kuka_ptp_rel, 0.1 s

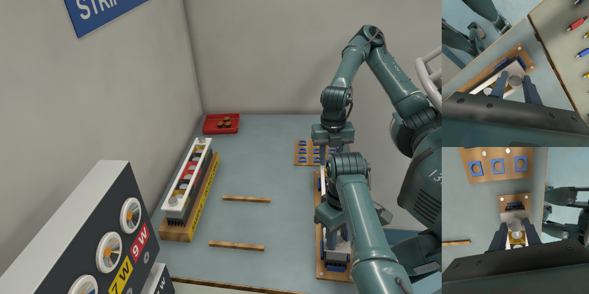R joints 147 47 -124 131 -55 77 154, 307 -177 93, 0 0 -100, -100 -8 0, 34. L joints 106 41 -81 125 -69 99 -146, 325 125 92, 0 0 -100, 79 61 0, 33. Torso joints 221. Base. Camera 440 645 715, 19 -81 -56, -98 -15 -12

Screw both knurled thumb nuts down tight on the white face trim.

R: PTP_REL {A1 -1.21, A2 0.52, A3 1.40, A4 -0.03, A5 -0.54, A6 0.82, A7 -10.02}
R: GRIP(33.3)
L: PTP_REL {A1 1.75, A2 0.23, A3 -1.85, A4 0.05, A5 0.60, A6 -1.28, A7 10.03}
